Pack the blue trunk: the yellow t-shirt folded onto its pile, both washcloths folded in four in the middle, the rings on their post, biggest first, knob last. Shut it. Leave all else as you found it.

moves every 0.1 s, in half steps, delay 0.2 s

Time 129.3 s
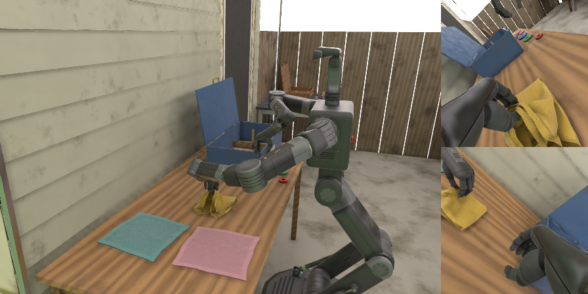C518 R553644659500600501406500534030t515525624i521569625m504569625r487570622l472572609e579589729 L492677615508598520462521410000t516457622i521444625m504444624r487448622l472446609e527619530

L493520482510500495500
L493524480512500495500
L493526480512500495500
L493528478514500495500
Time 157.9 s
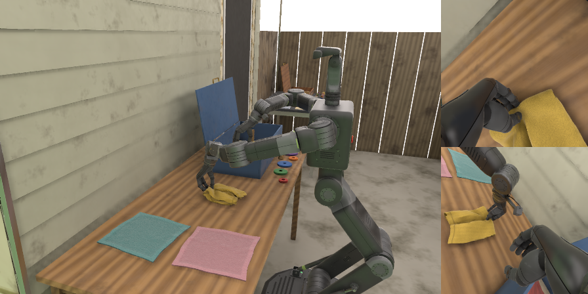C518 R531642686500600500402500480030t515525624i521569625m504569625r487570622l472572609e610589748 L488688652535593487587463467007t515463624i521441625m504442625r487442621l473442610e518616577

R490508493 L500498498502500504500t500505500i500494500m500495500r500493500l500494500
R490508493 L500498500502500504500t500502500i500498500m500498500r500497500l500497500
R490508493 L502498500502500504500t500505500i500494500m500494500r500494500l500494500
R490506493 L502498500502500504500t500504500
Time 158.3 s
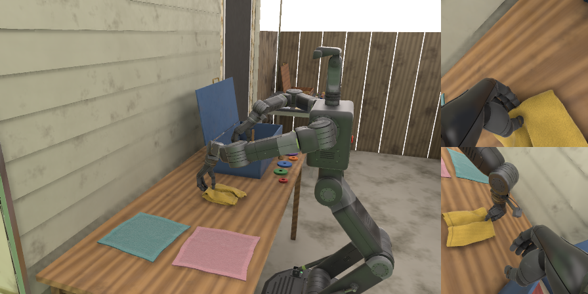C518 R529643685500600500402500480030t515525624i521569625m504569625r487570622l472572609e607590747 L487688652531594488588466467019t515470624i521437625m504437625r487436621l473435610e518616576

L502498498502500504500
Le496492498
hold
hold
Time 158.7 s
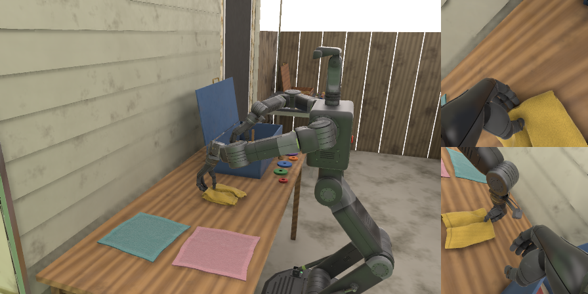C518 R527644684500600500402500480030t515525624i521569625m504569625r487570622l472572609e605590746 L487687652529595489589469466029t515475624i521431625m504431625r487430621l473429610e518616575

hold
hold
hold
L500502498
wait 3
R496508496 L500496498
